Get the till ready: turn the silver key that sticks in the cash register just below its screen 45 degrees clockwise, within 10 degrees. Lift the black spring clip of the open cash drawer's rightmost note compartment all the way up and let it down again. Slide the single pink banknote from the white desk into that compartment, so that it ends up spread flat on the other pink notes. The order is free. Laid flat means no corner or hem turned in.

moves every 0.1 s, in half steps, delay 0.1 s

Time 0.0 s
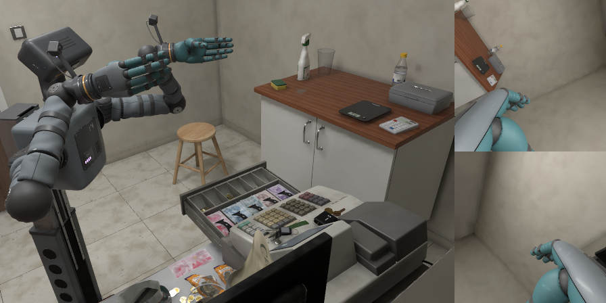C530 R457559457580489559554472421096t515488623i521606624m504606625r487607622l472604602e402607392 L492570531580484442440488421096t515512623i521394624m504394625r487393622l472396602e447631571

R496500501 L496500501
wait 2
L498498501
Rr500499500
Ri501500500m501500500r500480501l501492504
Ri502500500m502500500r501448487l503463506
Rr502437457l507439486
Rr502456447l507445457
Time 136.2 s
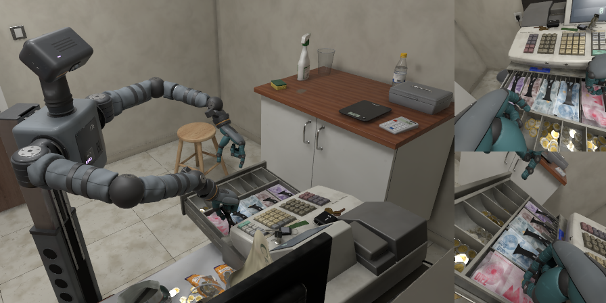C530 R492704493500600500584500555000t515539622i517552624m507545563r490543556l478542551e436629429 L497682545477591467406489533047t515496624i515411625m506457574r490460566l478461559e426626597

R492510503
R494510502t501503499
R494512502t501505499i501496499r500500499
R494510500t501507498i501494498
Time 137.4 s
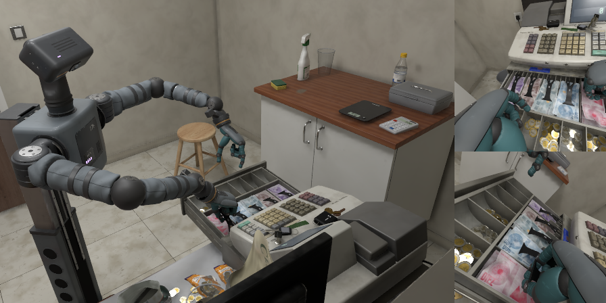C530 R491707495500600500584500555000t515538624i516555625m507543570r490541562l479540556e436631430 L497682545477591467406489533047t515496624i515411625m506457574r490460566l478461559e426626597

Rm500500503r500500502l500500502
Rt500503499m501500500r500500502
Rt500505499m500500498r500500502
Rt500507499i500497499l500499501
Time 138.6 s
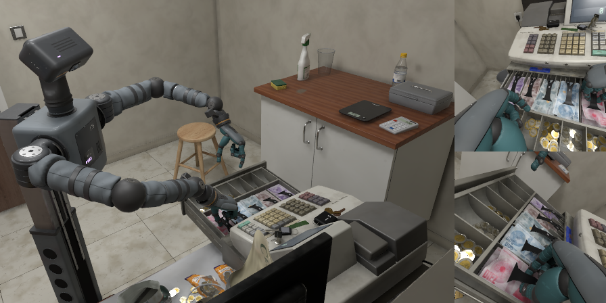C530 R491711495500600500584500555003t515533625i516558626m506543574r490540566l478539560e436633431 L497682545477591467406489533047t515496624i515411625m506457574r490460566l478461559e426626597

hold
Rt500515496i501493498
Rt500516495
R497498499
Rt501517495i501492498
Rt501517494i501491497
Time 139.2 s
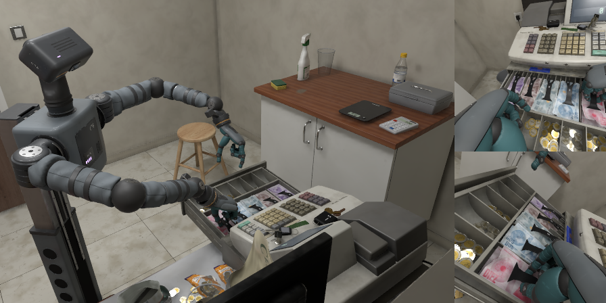C530 R491711494500600500584500555002t515534625i516559626m506543574r490540566l478539560e436634431 L497682545477591467406489533047t515496624i515411625m506457574r490460566l478461559e426626597

Rt501517494
Ri501491497
Rt500511495i500497497
Rt500506495i499502497
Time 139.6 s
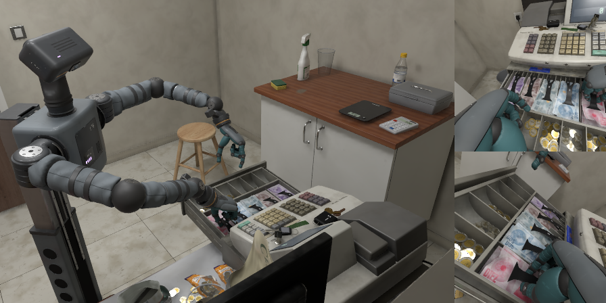C530 R491711494500600500584500555001t515535625i516558626m506543574r490540566l478539560e436634431 L497682545477591467406489533047t515496624i515411625m506457574r490460566l478461559e426626597

Rt500504495i499504497
Rt500503496i499505498
Rt500502498i499505500
Ri499507502
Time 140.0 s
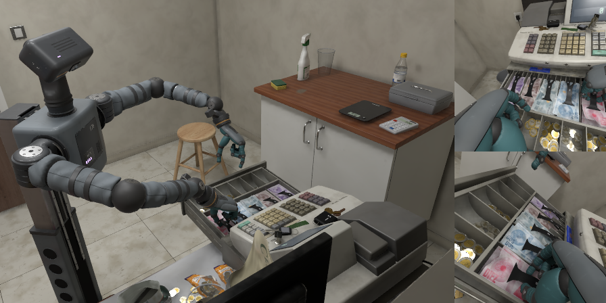C530 R491711494500600500584500555006t515532622i516563623m506543575r490540566l478539560e436634431 L497682545477591467406489533047t515496624i515411625m506457574r490460566l478461559e426626597

Rt501503501i500503502m500500499
Rt501507500i501495500m500500497r500500498l501501498
Rt502513498i502487497r500500497l501500497
Rt500496501i499502501m500500499r500499500l501500499
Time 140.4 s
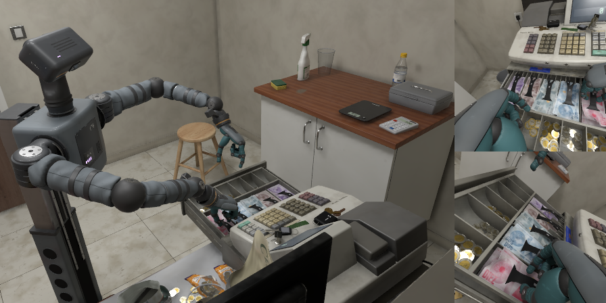C530 R491710494500600500584500555007t515532623i516564624m506543573r490541565l479539559e436633431 L497682545477591467406489533047t515496624i515411625m506457574r490460566l478461559e426626597

R497494499t500494501i499505502m500500502r500500502l500500501
R498486501t500493501i499507502r500500502l500500502
R496474501
R494464500t500499500i500501500
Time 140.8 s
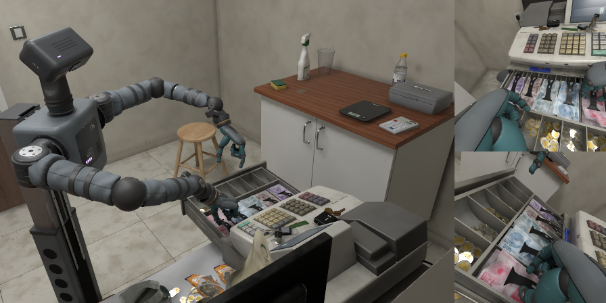C530 R491709495500600500584500555012t515528624i515566626m506543574r490540566l479539559e436632430 L498682545477591467406488533047t515496624i515411625m506457574r490460566l478461559e426626597

R488466507t500501500
R483478519i500499500
R479490531
R474496539
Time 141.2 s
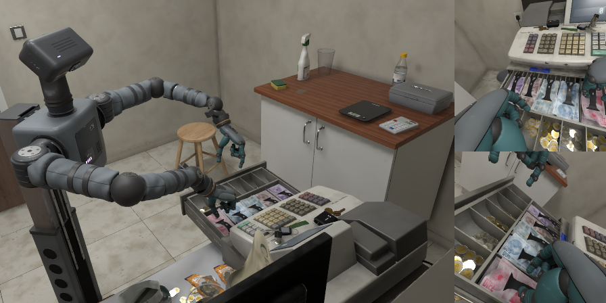C530 R489702498500600500584500555013t515527624i516567626m506543574r490540566l479539559e436629430 L497682545477591467406489533047t515496624i515411625m506457574r490460566l478461559e426626597

R473500537
R478500532
R481498524
R487498516
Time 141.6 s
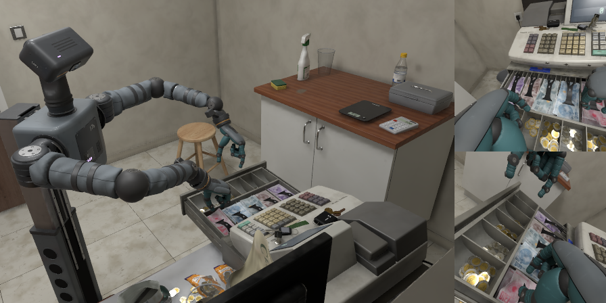C530 R485702506500600500584500555013t515527624i516566626m506543574r490540566l479539559e438629435 L497682545477591467406489533047t515496624i515411625m506457574r490460566l478461559e426626597

R492500507
hold
hold
R500504494t500501500i500498500
R505508490t500505500i500495500
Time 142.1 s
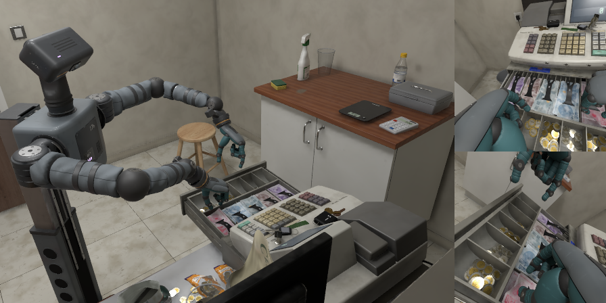C530 R484702508500600500584500555013t515527624i516566626m506543574r490540566l479539559e438630436 L497682545477591467406489533047t515496624i515411625m506457574r490460566l478461559e426626597

R506516487i500495500
R506522487t500503499i500497499
R503524490t500508498i501491498m500500499r500500499l500500499
R499524496t500501499i500497499m500500501r500500501l500500501
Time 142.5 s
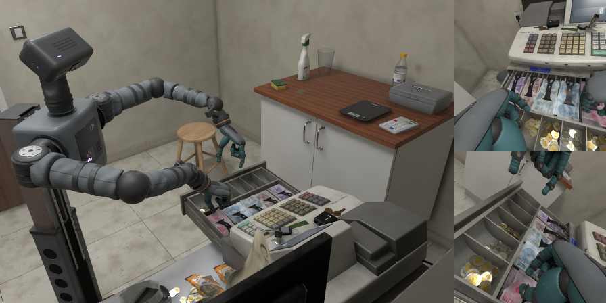C530 R486706506500600500584500555006t515532624i516561626m506543574r490540566l479539559e438632436 L497682545477591467406489533047t515496624i515411625m506457574r490460566l478461559e426626597

R496520499t500506499i501494499m500500499r500500499l500500499
R494514502t501509498i501491497m500500497r500500497l500500497
R492508507t499498501i499504501m500500501r500500501l501500500
R489504510m500500501r500500501l500500501
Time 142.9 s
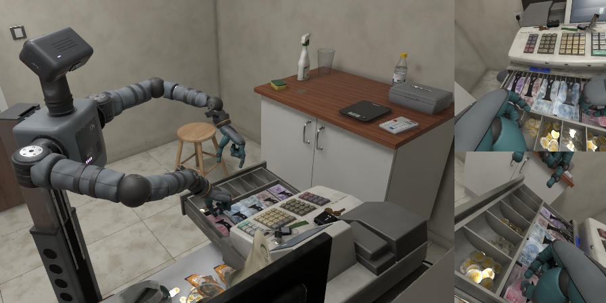C530 R486710506500600500584500555000t516538623i517554624m506543573r490540565l479539558e437635437 L497682545477591467406489533047t515496624i515411625m506457574r490460566l478461559e426626597

R489500510t499493502m500500502
R489500510t500497501l500500501
R490502508
R491502505
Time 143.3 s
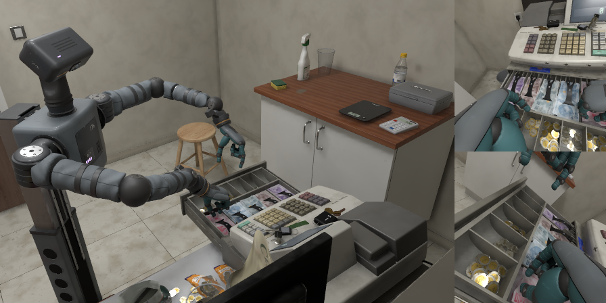C530 R484711508500600500584500555004t515533624i516560625m506544574r490540566l479539559e438636438 L497682545477591467406489533047t515496624i515411625m506457574r490460566l478461559e426626597

R492502503
R494504502
R496504499
hold
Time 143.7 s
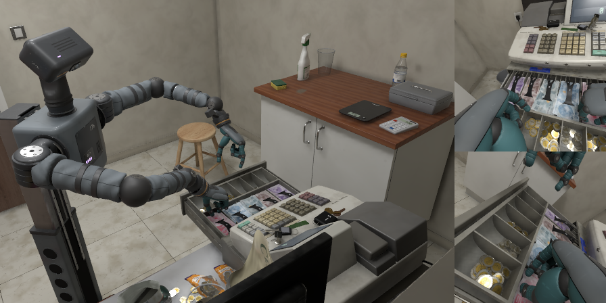C530 R483712509500600500584500555004t515533624i516560625m506544574r490540566l479539560e438636439 L497682545477591467406489533047t515496624i515411625m506457574r490460566l478461559e426626597

R497504499
hold
hold
Rt501500500
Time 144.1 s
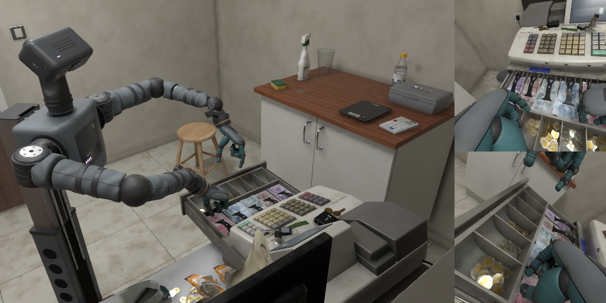C530 R483712510500600500584500555004t514533624i516560625m506544574r490540566l479539560e438636439 L497682545477591467406489533047t515496624i515411625m506457574r490460566l478461559e426626597

hold
R497498497i500501501
R497490497t502501500
R497480497t501500500i500501500
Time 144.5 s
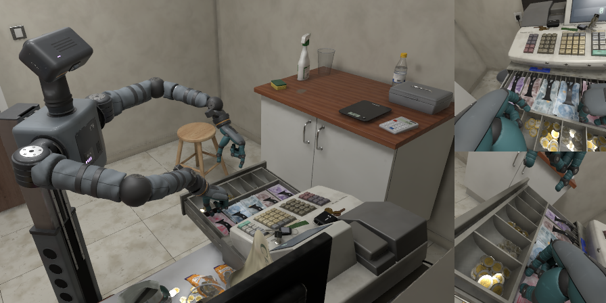C530 R483712510500600500584500555005t515532624i516560625m506544574r490540566l479539560e438636439 L497682545477591467406489533047t515496624i515411625m506457574r490460566l478461559e426626597

R497472497
R497468497t499500500
R497468499
R497474499
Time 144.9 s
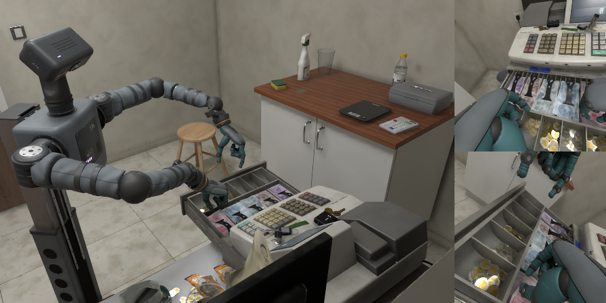C530 R483707509500600500584500555005t516533624i516561625m506544574r490540566l479539560e438633438 L497682545477591467406489533047t515496624i515411625m506457574r490460566l478461559e426626597

R497480497
R497484497
R497488499
hold
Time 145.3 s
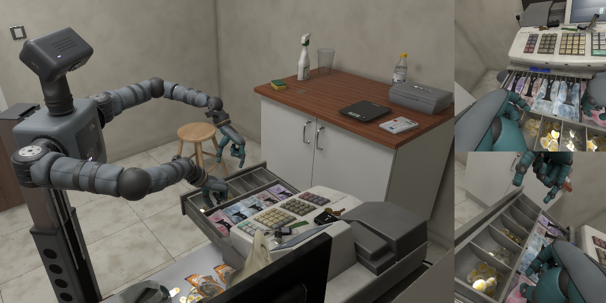C530 R483702509500600500584500555005t515533624i516561625m506544574r490540566l479539560e438630437 L497682545477591467406489533047t515496624i515411625m506457574r490460566l478461559e426626597

hold
hold
R497506492t500503500i500498500
R497512486t500503499i500498499
R496520478t501508498i501492498m500500498r500500499l500500499
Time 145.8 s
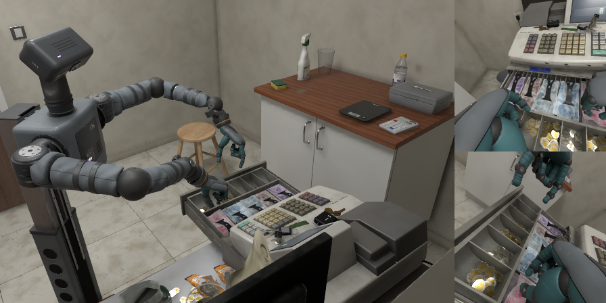C530 R483702509500600500584500555003t515534624i516560625m506544574r490540566l479539560e438630437 L497682545477591467406489533047t515496624i515411625m506457574r490460566l478461559e426626597

R495524476t500501500i500499500m500500501r500500501l501500500
R496528484t501505499i501496499m500500499r500500499l500500499
R496528495t501509497i502492497m500500497r500500497l500500498
R496522499t500499500i500501500m500500501r499500500l500500501
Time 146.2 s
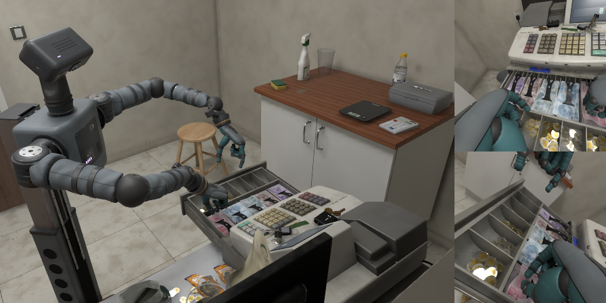C530 R483708505500600500584500555000t516539623i517556624m506544574r490540565l479539559e437633434 L497682545477591467406489533047t515496624i515411625m506457574r490460566l478461559e426626597

R493516505t500502499i500498499m500500499r500501500l500501500
R490508508t499498501i499502501m500500498r500501498l500501498
R488504509t500505499i500495499r500500497
R489502510t501511496i502490496m500500497r500500497
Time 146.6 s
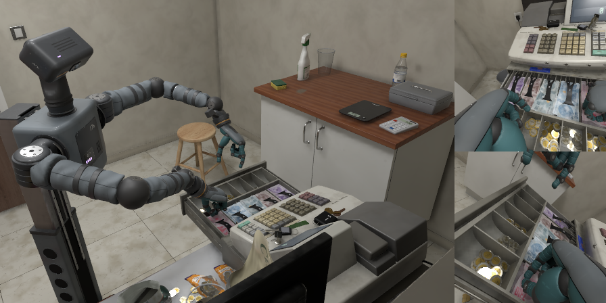C530 R482711507500600500584500555000t515540623i517554624m506544571r490541563l478540557e437635436 L497682545477591467406489533047t515496624i515411625m506457574r490460566l478461559e426626597

R490502508t499496501i499503501m500500504r500499503l500499503
R493502505i499504502m500499503r500499503l501499503
R496504501t500495502i499504502m500499503r500500502
R497504499m500500501r500500502
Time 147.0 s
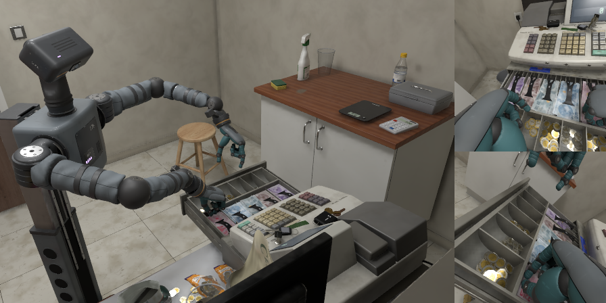C530 R481712509500600500584500555000t515539623i516555625m506543573r490540565l478539559e437636437 L497682545477591467406489533047t515496624i515411625m506457574r490460566l478461559e426626597

R497504499
Ri499502500m500501501r500500501
Ri499502501
hold
Ri500502501
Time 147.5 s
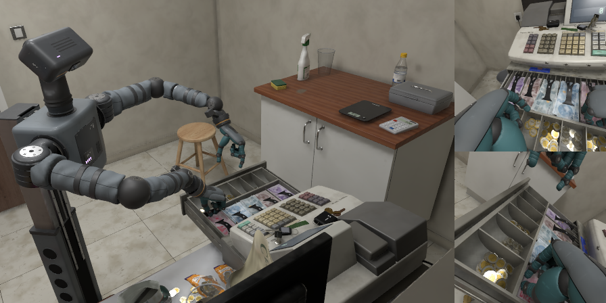C530 R481712509500600500584500555000t515537624i516556625m506544574r490540566l479539559e437637437 L497682545477591467406489533047t515496624i515411625m506457574r490460566l478461559e426626597

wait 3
R495504498i499503500
R495500498i499504500
R497496497
R502494499t501499500
R506494504i500499500
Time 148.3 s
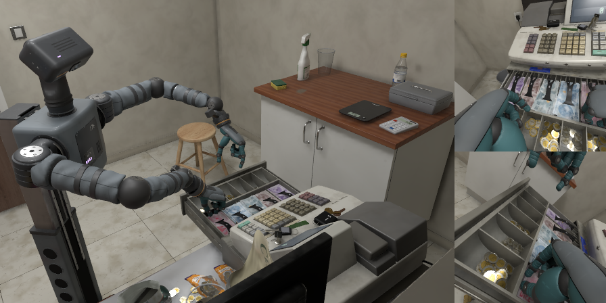C530 R481711509500600500584500555000t515537625i516559626m506544574r490540566l479539559e437636437 L497682545477591467406488533047t515496624i515411625m506457574r490460566l478461559e426626597

R509496507i500498500
R509498507t499500500
R508500505
R506502504
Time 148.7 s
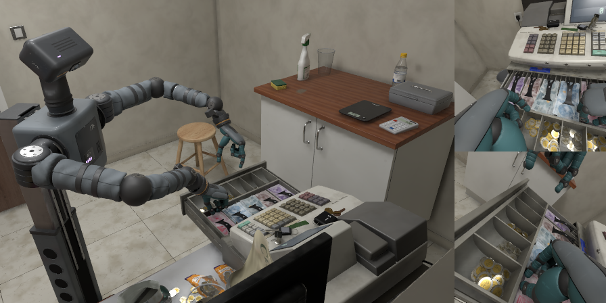C530 R483711511500600500584500555000t515536625i516558626m506544574r490540566l479539559e438636440 L497682545477591467406489533047t515496624i515411625m506457574r490460566l478461559e426626597

R503504501
R497506499
R497506499
hold
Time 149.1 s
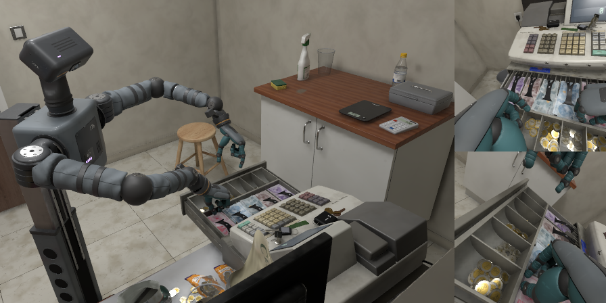C530 R485712511500600500584500555000t515536625i516557626m506544574r490540566l479539559e438637441 L497682545477591467406489533047t515496624i515411625m506457574r490460566l478461559e426626597

R495504498t500501500
hold
Rt501501500
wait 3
R497494497
R496484495t501501499
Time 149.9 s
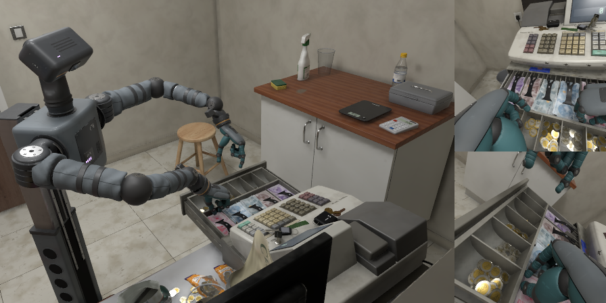C530 R484712511500600500584500555000t515536625i516557626m506544574r490540566l479539559e438637441 L497682545477591467406489533047t515496624i515411625m506457574r490460566l478461559e426626597

R497468492
R497456491
R495458493t500499501
R496466495
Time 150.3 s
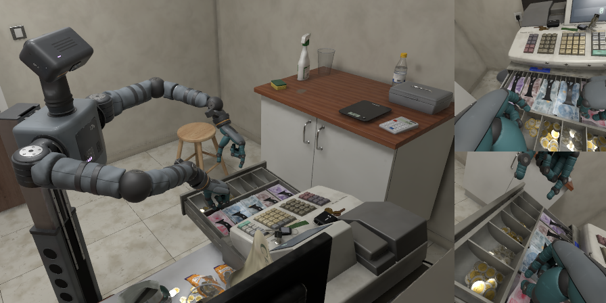C530 R484705510500600500584500555000t515537624i516557626m506544574r490540566l479539559e438633439 L497682545477591467406489533047t515496624i515411625m506457574r490460566l478461559e426626597

R496476495
R498484494
hold
hold
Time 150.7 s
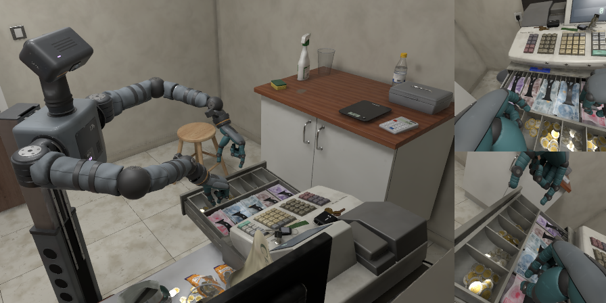C530 R484700509500600500584500555000t515536625i516557626m506544574r490540566l479539559e438629437 L497682545477591467406489533047t515496624i515411625m506457574r490460566l478461559e426626597

hold
hold
hold
R496500499
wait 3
R496484499t500495500i500505500
R492468503t500490500i499510500
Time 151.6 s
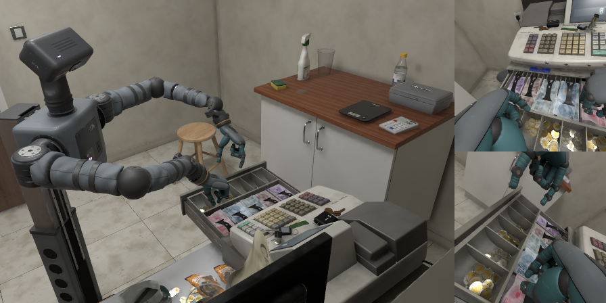C530 R484700509500600500584500555000t515536625i516557626m506544574r490540566l479539559e438629437 L497682545477591467406489533047t515496624i515411625m506457574r490460566l478461559e426626597

R484454504501502497500t500485500i499515500
R473446501502504495500t500482500i499518500
R453448494506510487500t500481500i500518500
R436452487510516479500t500482500i500518500
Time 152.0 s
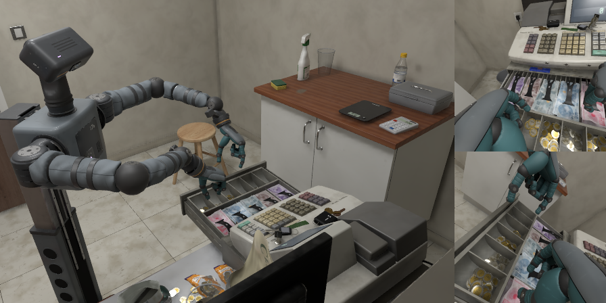C530 R481691510502600501584498554020t515522625i515572626m506544574r490540566l479539559e438624435 L497682545477591467406489533047t515496624i515411625m506457574r490460566l478461559e426626597

R426456484512518474500
R424460483514520474500t500493499
R422462484514520474500
R424462485512520474500
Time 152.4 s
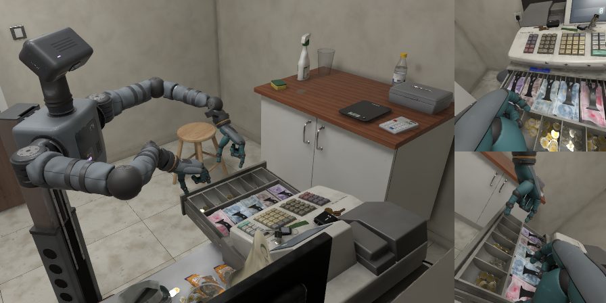C530 R467681508521598507589478541046t515505625i515589626m506544574r490540566l479539559e436623428 L497682545477591467406489533047t515496624i515411625m506457574r490460566l478461559e426626597

R433466486510518479500
R443474489506514483500
R458482490506510487500e507496531
R472488493504506492500e505488526
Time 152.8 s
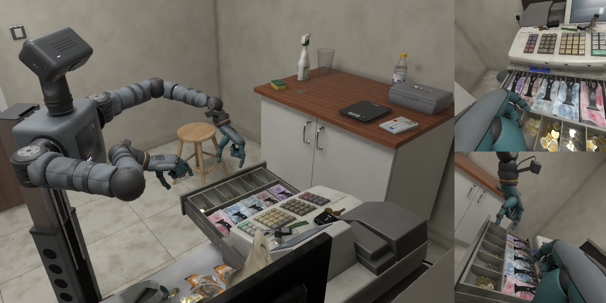C530 R455674506537592511588462528048t515504624i515589626m506544574r490540566l479539559e437626432 L497682545477591467406489533047t515496624i515411625m506457574r490460566l478461559e426626597

R485494495501504496500e504490516
hold
R497500499
hold
